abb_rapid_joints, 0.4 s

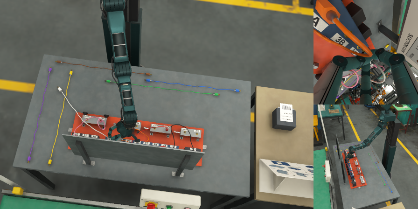R joints -17 44 51 -3 -95 76, 639 62 114, 35 -59 -73, 36 -63 68, 2, tips 0 2 146, 11 7 152, -11 6 152. Torso joints 775. Base. Camera 1169 254 1927, -39 1 -92, -11 99 6
MoveAbsJ [-16.8,44.3,51.4,-2.9,-94.6,76.4], vmax, fine, tool0;
g_MoveTo 1.6;
Set_thumb [0.0,1.9,146.3];
Set_index [11.4,6.6,151.9];
Set_middle [-10.5,6.1,152.2];
Set_torso [775.3];
Set_base [0.0,0.0,0.0];

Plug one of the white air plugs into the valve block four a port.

MoveAbsJ [-16.6,42.7,52.8,-2.6,-93.4,75.3], vmax, fine, tool0;
g_MoveTo 21.2;
Set_thumb [0.0,13.9,137.2];
Set_index [-17.4,-10.3,128.8];
Set_middle [19.5,-10.9,128.0];
